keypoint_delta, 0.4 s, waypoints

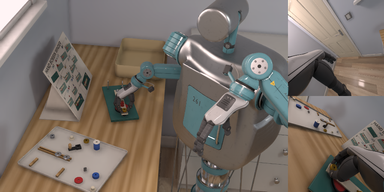R -38 1135 1599, 0 100 0, -97 0 -23, 17, tips 15 31 124, 24 64 125, 6 63 125. L 215 684 839, 0 100 0, 76 0 65, 96, tips 15 12 123, 21 -106 124, 4 -106 125. Base. Camera 1188, 3 55 83, 100 -5 0

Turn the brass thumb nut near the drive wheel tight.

R501498500484499492511499507t501510497i499495499m500494498 L500500500 B500500500
